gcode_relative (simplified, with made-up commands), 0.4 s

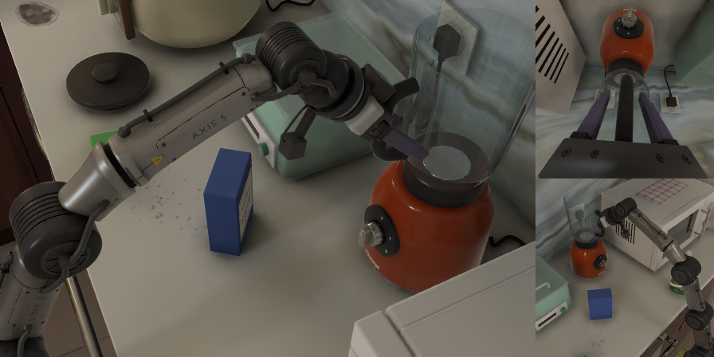R 595 -81 286, 67 -12 -73, 18 98 0, 53. Camera 127 -468 867, 37 55 -75, 83 -56 0

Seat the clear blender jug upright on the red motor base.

G91 G1 X-19.2 Y3.5 Z11.9 A0.0 B0.0 C0.0 S79.8
